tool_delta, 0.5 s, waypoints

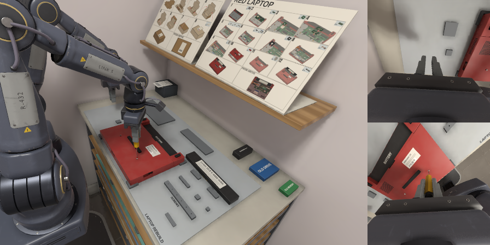R -127 467 582, 0 100 0, -7 0 -100, 16. L -322 517 943, 0 100 0, 58 0 -81, 15. Base. Camera 620, 5 55 83, 100 -10 0

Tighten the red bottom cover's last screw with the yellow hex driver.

R498498500500500362484 L501500500500500500500 B500500500
